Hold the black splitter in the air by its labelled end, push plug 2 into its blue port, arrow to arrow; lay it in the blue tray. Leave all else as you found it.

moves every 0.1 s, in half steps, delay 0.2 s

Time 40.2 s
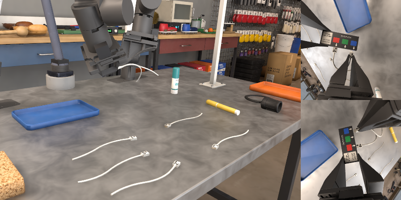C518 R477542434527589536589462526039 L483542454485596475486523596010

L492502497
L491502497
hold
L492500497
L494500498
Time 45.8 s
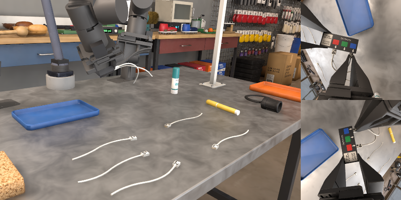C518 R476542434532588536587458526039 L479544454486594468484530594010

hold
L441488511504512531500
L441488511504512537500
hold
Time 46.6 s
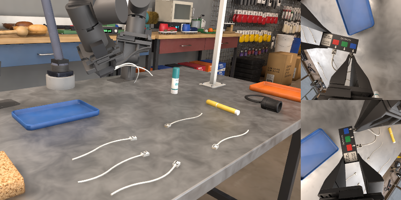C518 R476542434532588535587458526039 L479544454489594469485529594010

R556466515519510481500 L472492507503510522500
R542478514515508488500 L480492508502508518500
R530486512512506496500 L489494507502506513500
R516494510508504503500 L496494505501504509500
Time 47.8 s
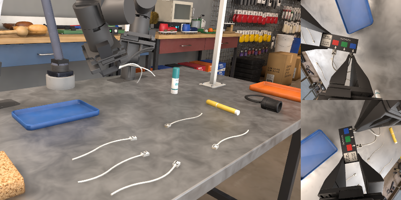C518 R477542434527589537589462527039 L482543454487595470485528595010

R501496503
hold
L497498497499502502516
hold
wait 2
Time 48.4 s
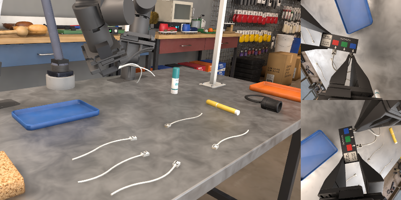C518 R477542434527589537589462527039 L482543454487595471485527595020

L500498500
L506492502
L512484508
L526472522499500502500
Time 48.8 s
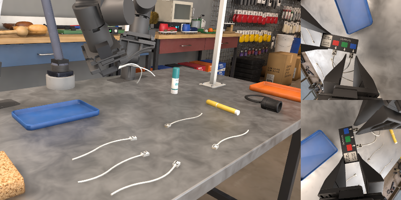C518 R477542434527589537589462527039 L482543454487595471485527595026

L539462539
R496498501502506501500 L546458556
R488500498506510502500 L549460568
R476502496509520505500 L549466572
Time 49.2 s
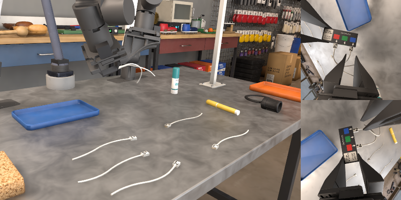C518 R477542434527589537589462527039 L486539458486595470485528595026

R466502495512528508500 L545474571
R458502494513534511500 L535482559
R454504493515534512500 L522486541
R455506491517536512500 L511492525
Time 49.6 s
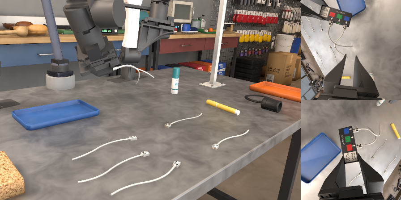C518 R472543433528589537593465512039 L497532471487595470485528595026

R455508491517536512500
R454508493517538512500
R453510494515538512500
R455514495515538512500
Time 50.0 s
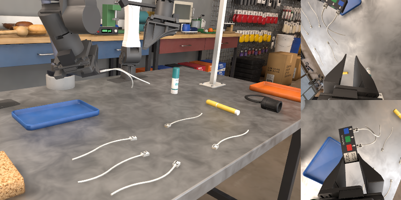C518 R464545431529588538596473490039 L499531475487595470485528595026

R457516496516538510500
R456520498518538510500
R458524498517536512500
R462528500515536512500
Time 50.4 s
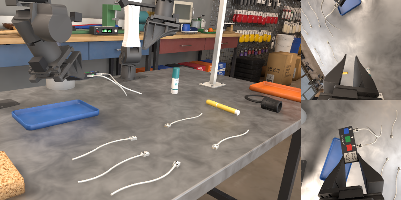C518 R455548430531587538592483465039 L499531475487595470485528595026

R464530500516536510500
R465540503513528506500
R467550503508516503500
R477546505504508501500
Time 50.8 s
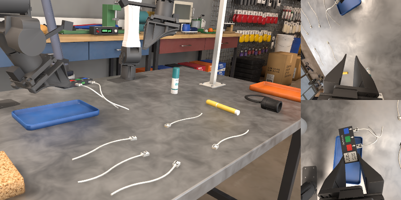C518 R446554430533586539581496441039 L499531475487595470485528595026

R485534506
R494518504
R499508504
hold
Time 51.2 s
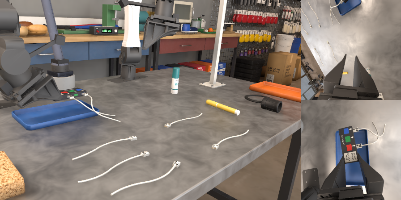C518 R442562430533586539578499437039 L499531475487595470485528595026

hold
hold
R499504502
R499510502501498498500
R496520505500496500500
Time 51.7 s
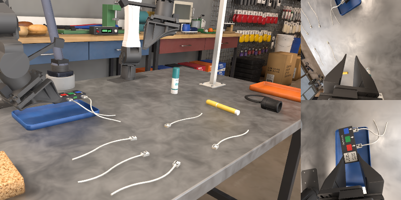C518 R441563430533586539578499437039 L499531475487595470485528595026

R494528506498496499500
R492534506497496501500
R494536506496496501500
R496532505
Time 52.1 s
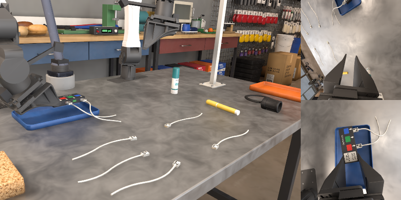C518 R440566431532586539578499438039 L499531475487595470485528595026

R499524504497498501500
R499516502
R496514499
hold
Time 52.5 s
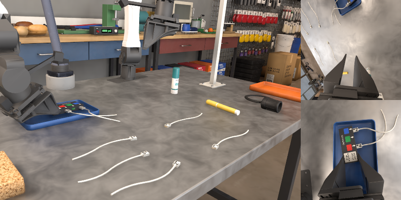C518 R440572432532587539580498440039 L499531475487595470485528595026

R496512494494498504500
hold
R494510492
R494508492494500504512
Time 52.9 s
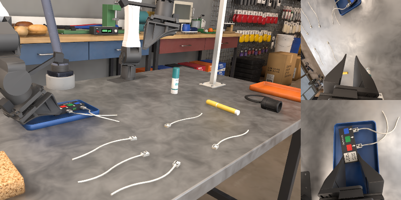C518 R440573433532586540580498440039 L499531475487595470485528595026

R494506492
R494500492494498504500
R496496494
R499492497
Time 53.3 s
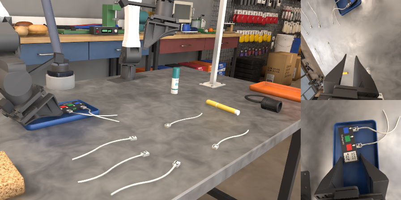C518 R440573432532586539580499439051 L499531475487595470485528595026

R498482499
R497470497
R496448494
R494430492
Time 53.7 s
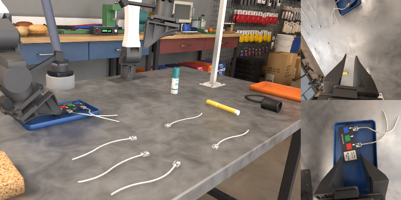C518 R440570432531587538580498440051 L499531475487595470485528595026

R493414489
R489414488
R491430490
R492452493
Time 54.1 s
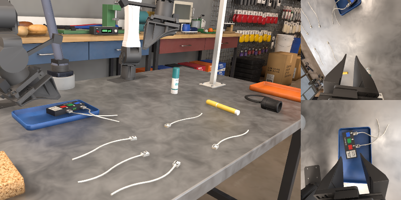C518 R439559431530587538580498440051 L499531475487595470485528595026

R495476496
R497490497
hold
hold
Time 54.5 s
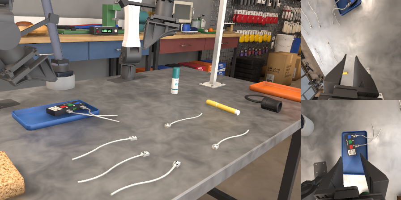C518 R438549429530587538580499440051 L499531475487595470485528595026

hold
hold
hold
hold
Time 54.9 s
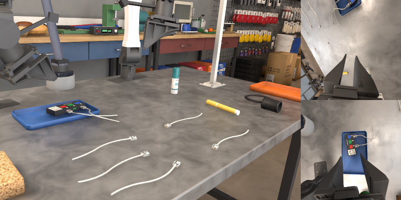C518 R438548429530587538580498440051 L499531475487595470485528595026

hold
hold
hold
hold
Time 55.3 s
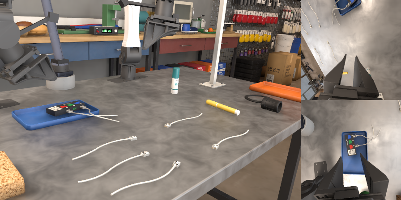C518 R438548429530587538580498440051 L499531475487595470485528595026

done
